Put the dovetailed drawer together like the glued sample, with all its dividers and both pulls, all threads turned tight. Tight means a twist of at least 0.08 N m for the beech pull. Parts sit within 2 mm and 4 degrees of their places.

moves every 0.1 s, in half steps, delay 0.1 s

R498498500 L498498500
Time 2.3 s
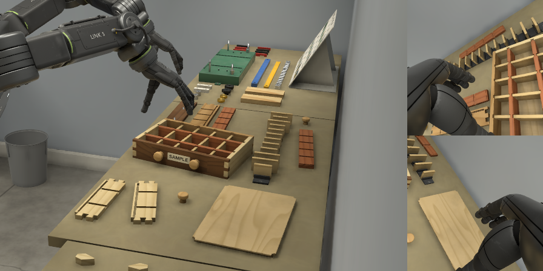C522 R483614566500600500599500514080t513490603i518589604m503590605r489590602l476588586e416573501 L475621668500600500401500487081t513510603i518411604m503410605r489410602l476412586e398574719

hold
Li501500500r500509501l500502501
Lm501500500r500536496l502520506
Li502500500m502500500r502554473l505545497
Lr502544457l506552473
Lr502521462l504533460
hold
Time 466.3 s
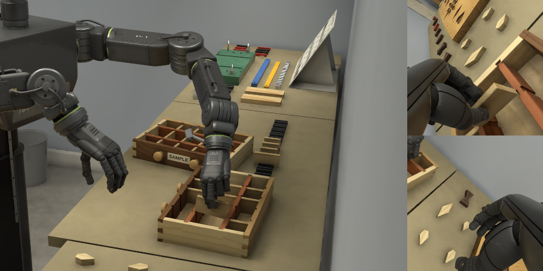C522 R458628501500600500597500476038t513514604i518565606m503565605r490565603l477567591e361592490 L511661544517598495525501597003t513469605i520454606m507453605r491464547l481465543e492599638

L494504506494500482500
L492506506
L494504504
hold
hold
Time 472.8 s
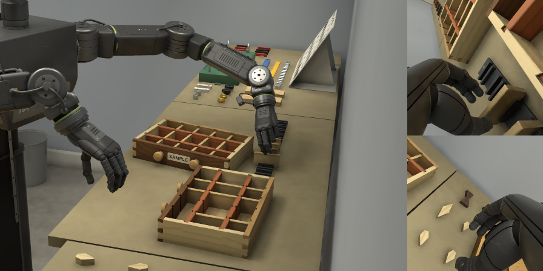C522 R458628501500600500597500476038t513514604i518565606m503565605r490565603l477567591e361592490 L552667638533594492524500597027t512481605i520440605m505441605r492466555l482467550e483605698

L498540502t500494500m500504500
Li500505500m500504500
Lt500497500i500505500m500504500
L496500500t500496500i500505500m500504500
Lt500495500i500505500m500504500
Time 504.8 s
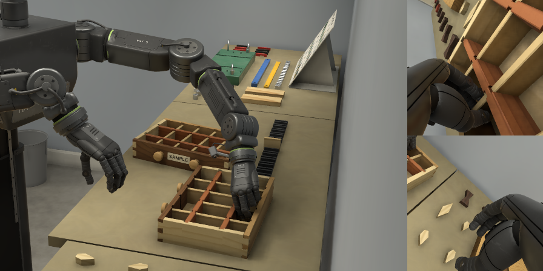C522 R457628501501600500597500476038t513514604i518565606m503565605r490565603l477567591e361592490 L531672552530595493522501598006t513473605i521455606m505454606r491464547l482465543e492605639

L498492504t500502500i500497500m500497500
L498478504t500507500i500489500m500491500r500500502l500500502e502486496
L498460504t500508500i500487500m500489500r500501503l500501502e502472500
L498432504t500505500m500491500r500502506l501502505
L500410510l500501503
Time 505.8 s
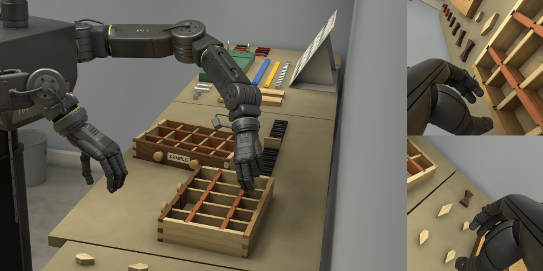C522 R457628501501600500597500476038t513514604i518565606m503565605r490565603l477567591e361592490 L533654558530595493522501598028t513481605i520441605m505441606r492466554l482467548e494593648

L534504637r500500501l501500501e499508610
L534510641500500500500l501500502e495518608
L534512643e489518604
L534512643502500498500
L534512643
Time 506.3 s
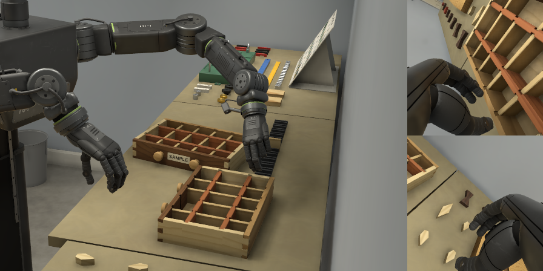C522 R458628501500600500597500476038t513514604i518565606m503565605r490565603l477567591e361592490 L540654585531595492522501597028t513481605i520441605m505441606r492466556l482467550e493594671

L534512641500502498500
L534512641
L534512641e470518571
L534512641e472512561
L536510641502500498500
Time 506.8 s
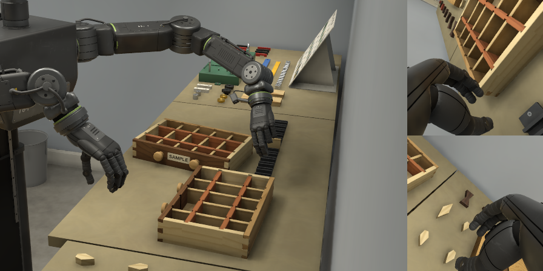C522 R458628501500600500597500476038t513514604i518565606m503565605r490565603l477567591e361592490 L547657614532594492523501597028t513481605i520441605m505441606r492466556l482467550e488599690

L534510641
L534510641
L534512641
L534514639500500498500
L532516635e496510508
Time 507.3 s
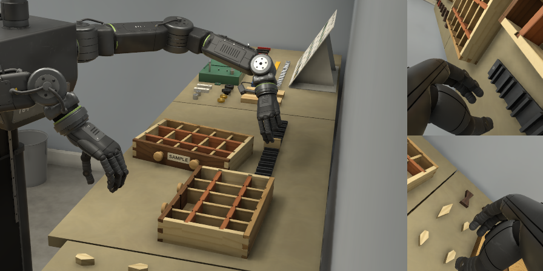C522 R458628501500600500597500476038t513514604i518565606m503565605r490565603l477567591e361592490 L554659643532594492524500597027t513481605i520441605m505441606r492466556l482467550e482602700

L527522617
L523526593
L514528562
L507526536
hold
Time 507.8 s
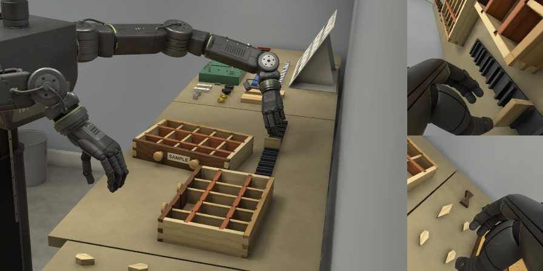C522 R458628501500600500597500476038t513514604i518565606m503565605r490565603l477567591e361592490 L560664666533594491524501597027t513481605i520441605m505441606r492466556l482467550e482605700

L498508506
hold
hold
L498498500
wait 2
L498522498500502500500t500493500i500505500m500506500
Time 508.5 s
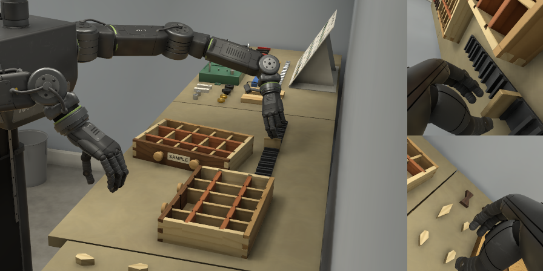C522 R458628501500600500597500476038t513514604i518565606m503565605r490565603l477567591e361592490 L560666668533594492523500597027t513481605i520441605m505441606r492466556l482467550e483606699

L498540498
L496540498t500493500i500506500m500506500
Lt500493500i500506500m500506500
L496508500t500493500i500506500m500506500
L498500500500500498500t500493499i500506499m500506499
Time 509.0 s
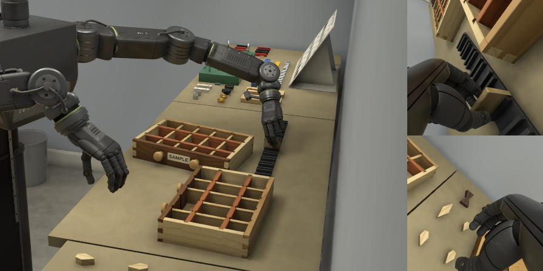C522 R458628501500600500597500476038t513514604i518565606m503565605r490565603l477567591e361592490 L560672668533594492524500597011t513472605i520448606m505449606r492466556l482467550e484609697

Lt500493499i500506499m500506499
Lt500497499i500502500m500502499
Lt501491497i499503499m500503498r500500499l500500499
L498494500t501485495i499505498m500506497r500500497l500500498
L496480500t502482493i499507497m500508496
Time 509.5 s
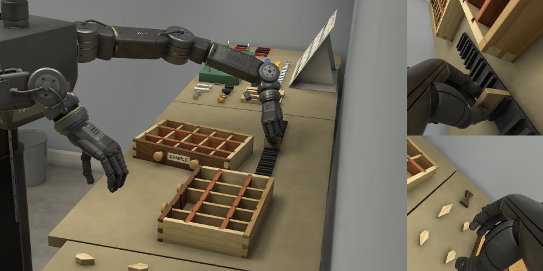C522 R458628501500600500597500476038t513514604i518565606m503565605r490565603l477567591e361592490 L560672668533594492524500597004t513469605i520452606m505452606r492466555l482467549e484609697

L496462498t502484494l500500498
L490442490i498508497m499509496r500500498l501500498
L483430478t501484494r500500498
L471434455r500500498l500500498
L456446433
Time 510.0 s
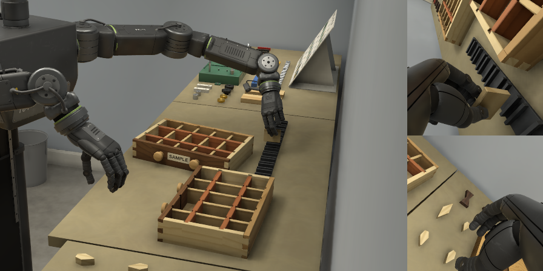C522 R458628501500600500597500476038t513514604i518565606m503565605r490565603l477567591e361592490 L559663666534594492524500597003t513468605i519452605m506452605r492466551l483467546e482605700

L442464410i499508497m499508496r500500498l500500498
L433478392498500500500
L427486382
L425490380r500499498l500499499
L425490378
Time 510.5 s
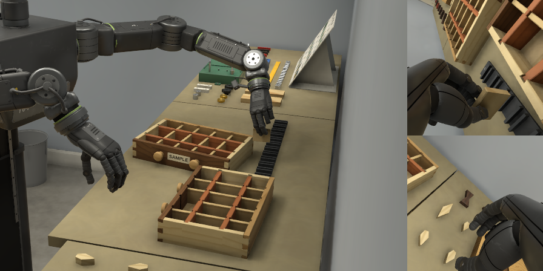C522 R458628501500600500597500476038t513514604i518565606m503565605r490565603l477567591e361592490 L548657646534594492524500597003t513468605i520452605m505452605r492466549l482467544e478602706

Re500500500 L425492378496500500500e512490486
L425492378
L423490378
L423490380
L425490380498502500500
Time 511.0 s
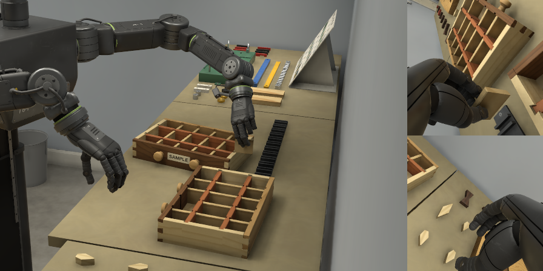C522 R458628501500600500597500476038t513514604i518565606m503565605r490565603l477567591e361592490 L533656621534594491524501597003t513468605i520452605m505452605r492466548l482466544e480600704

L425492380e534484443
L425492380e536478435
L425490380496500498500e538478423
L423492380e536476417
L425492380
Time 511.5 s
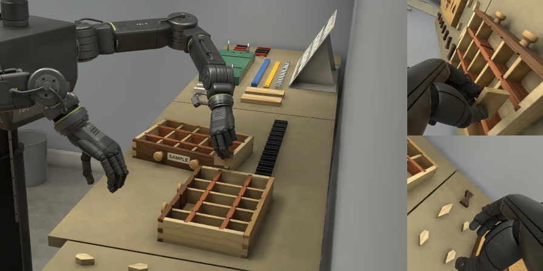C522 R458628501500600500597500476038t513514604i518565606m503565605r490565603l477567591e361592490 L518654596534593490524501597003t513468605i520452605m505452605r492466548l482466544e487597692

L425492380
L425494382
L429496388
L437506404
L450514423
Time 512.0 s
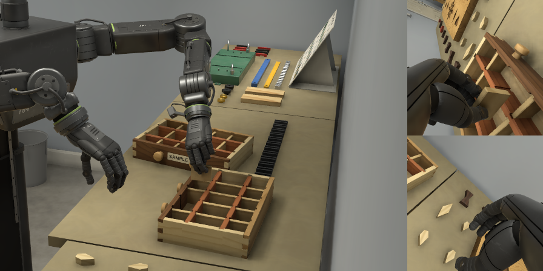C522 R458628501500600500597500476038t513514604i518565606m503565605r490565603l477567591e361592490 L504654571535593490524502597003t513468605i520452605m505452605r492466548l482466544e493594672

L465520449496500500500
L479522473
hold
L496508498
hold
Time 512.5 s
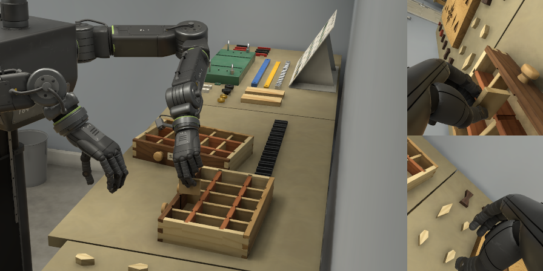C522 R458628501500600500597500476038t513514604i518565606m503565605r490565603l477567591e361592490 L499657562535593489524503597003t513468605i520452605m505452605r492466548l482466544e494597662

hold
hold
L500500504502504498500
L500500504504508496500e500488494
L500502504506512496500
L500504504506512494500
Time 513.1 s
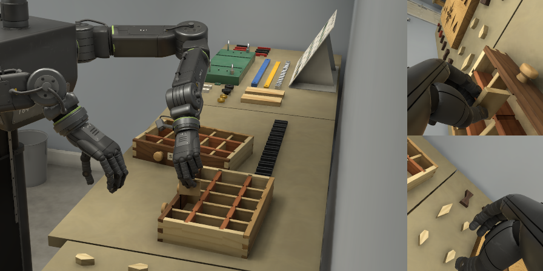C522 R458628501500600500597500476038t513514604i518565606m503565605r490565603l477567591e361592490 L499658562535593489526502597003t513468605i520452605m505452605r492466548l482466544e494597661

L500506504504510494500
L498508504
L496510504500502494500
L496510504
L496508504
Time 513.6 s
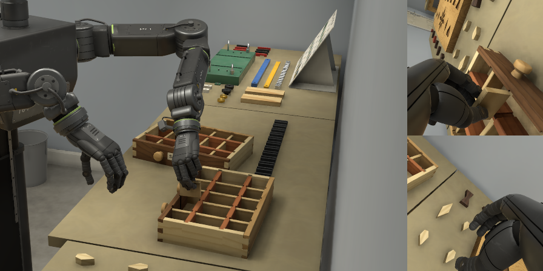C522 R458628501500600500597500476038t513514604i518565606m503565605r490565603l477567591e361592490 L499659563538592489532499595003t513468605i520452605m505452605r492466548l482466544e495596660

L496504504500500502500
L498504502502500508500
L500504502504500514500
L504504500504500516500
L502506500504500516500
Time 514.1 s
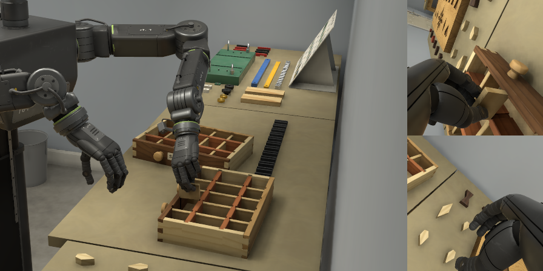C522 R458628501500600500597500476038t513514604i518565606m503565605r490565603l477567591e361592490 L499661563536593490532498595003t513468605i520452605m505452605r492466548l482466544e495596660

L502504500500500508500e500496494
L498504502498500500500
hold
hold
hold
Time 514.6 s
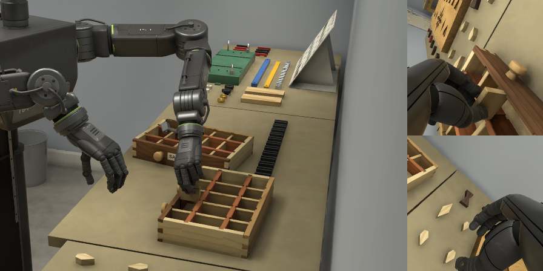C522 R458628501500600500597500476038t513514604i518565606m503565605r490565603l477567591e361592490 L499662563531595490532499595003t513468605i520452605m505452605r492466548l482466544e495596659

hold
L498506502
L498516502
L500530502
L500540502498500500500
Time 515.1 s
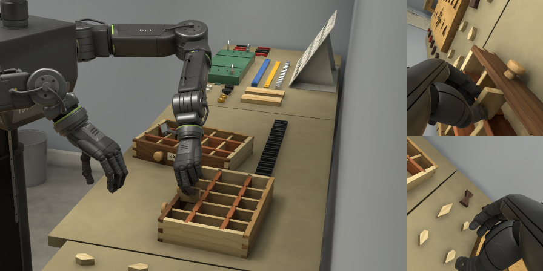C522 R458628501500600500597500476038t513514604i518565606m503565605r490565603l477567591e361592490 L499663563531595490532499595003t513468605i520452605m505452605r492466548l482466544e495596659

L500544502
L498540504
L498530504
L498518502
hold
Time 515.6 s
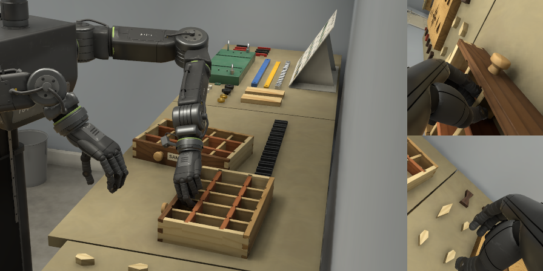C522 R458628501500600500597500476038t513514604i518565606m503565605r490565603l477567591e361592490 L499671563531594490532500595003t513468605i520452605m505452605r492466548l482466544e495601658

hold
L500502502
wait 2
L500504502t502488496i499506498m500506498r500499499l500499499
Lt501496499i500502499m500502499r500499500l500500499
Lt500501500i500499500m500499500r500501500l500500501
Lt500501500i500498500r500501500l500501501
L498500502t500501500i500498500m500498500
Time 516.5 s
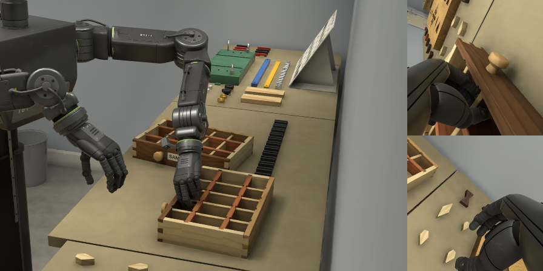C522 R458628501501600500597500476038t513514604i518565606m503565605r490565603l477567591e361592490 L499672563531594489532500595006t512470605i520451605m505451606r492466548l482466543e495602658

L498496502t500502500i500498500m500497500
L498486502t500507499i500495500m500494500r500500501l500500501
L498472504t500511499i500490500m500490500r500500503l501501502
L498450506498498500500i500492500m500493500r500501503l501501504
L500432510498494502500t500505500i500496500r500500505e498460518
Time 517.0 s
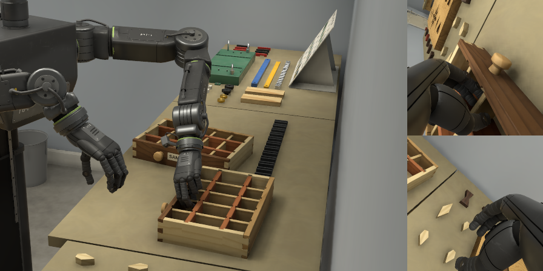C522 R458628501500600500597500476038t513514604i518565606m503565605r490565603l477567591e361592490 L499670563531594489532500595022t512477604i520443605m505443605r492466550l482467545e495601658

L505424522498488504500i500499500l500500503
L509422536500482506500l500500502
L516430556498472508500r500500502
L520442571498464510500l500500501
L522450581496458512500r500500502l500500501
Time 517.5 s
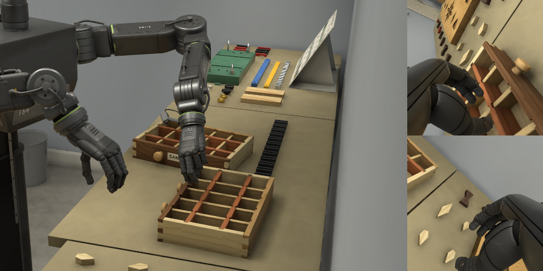C522 R458628501501600500597500476038t513514604i518565606m503565605r490565603l477567591e361593490 L501655569529595492520502598027t512481604i520441605m505441606r492466554l482467549e494594665

L524454587496456514500
L526456589498456516500e478484583
L526458587498456516500
L524462581498458514500
L520466571498462512500
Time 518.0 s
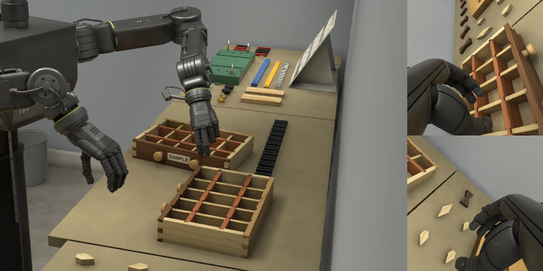C522 R458628501500600500597500476038t513514604i518565606m503565605r490565603l477567591e361592490 L506646587521598497489505599027t512481604i520441605m505441606r492466556l482467550e490591683

L516474556498470508500
L511480540500480506500
hold
L502494512
L498498504500498500500
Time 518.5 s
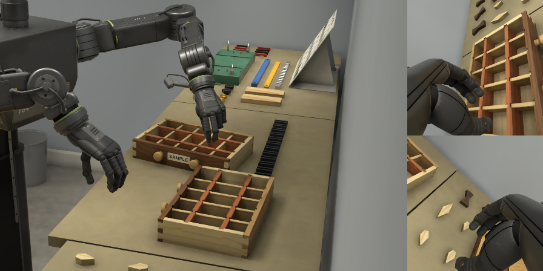C522 R458628501500600500597500476038t513514604i518565606m503565605r490565603l477567591e361592490 L509642596516599500472505596027t512481604i520441605m505441606r492466556l482467550e486590692

L498498502
hold
hold
hold
hold
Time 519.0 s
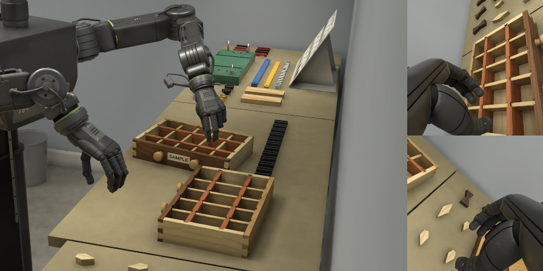C522 R458628501500600500597500476038t513514604i518565606m503565605r490565603l477567591e361592490 L509642596516599500471505596027t512481604i520441605m505441606r492466556l482467550e486590693

L498500500
hold
hold
L498498500
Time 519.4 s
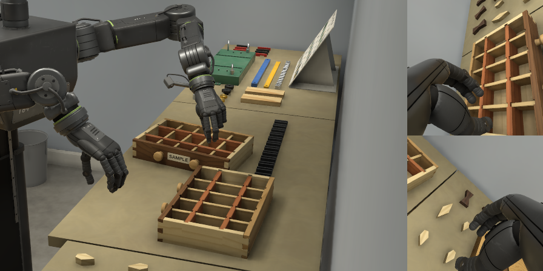C522 R458628501500600500597500476038t513514604i518565606m503565605r490565603l477567591e361592490 L509642596516599500471505596027t512481604i520441605m505441606r492466556l482467550e486590693

done
